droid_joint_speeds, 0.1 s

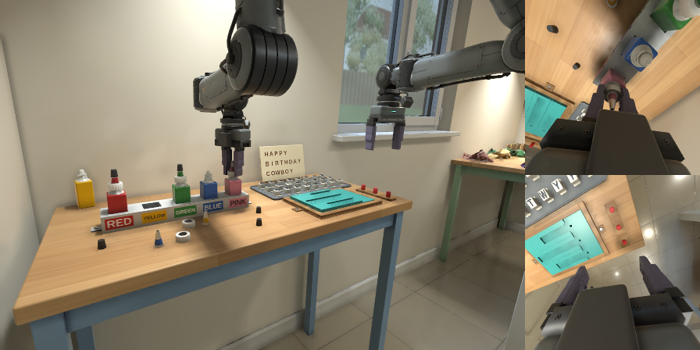R joints -38 -1 2 131 -2 -94 0, 219 -250 180, 0 0 -100, 0 -100 0, 94. L joints -17 -2 11 106 -75 -89 -166, 285 224 107, 0 0 -100, 77 64 0, 29. Torso joints 691. Base. Camera -459 378 269, 93 -31 -22, -31 -95 2

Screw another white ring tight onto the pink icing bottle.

[0.00, 0.00, 0.00, 0.00, 0.00, 0.00, 0.00, 0.00, 0.00, 0.01, -0.01, 0.00, 0.00, 0.00, 0.01, 0.57, 0.000, 0.000, 0.000, 0.00]
